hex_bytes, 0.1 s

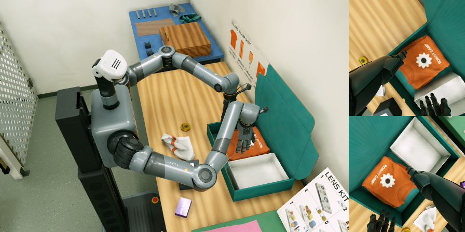R 262 1039 972, -18 61 77, 11 79 -61, 27, tips 58 103 74, 33 140 100, 6 153 101, -22 144 97. L 246 1042 1023, 16 60 -78, 16 -80 -58, 26, tips 58 -104 74, 33 -140 101, 6 -152 102, -22 -144 97. Base. Camera 1214, -4 69 72, 100 6 0

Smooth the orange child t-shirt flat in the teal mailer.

8258528477B07E5827B848008008008008008008008008008008008008297AB84B8597EF7E9BB4800800800800800800800800800800800800800800800
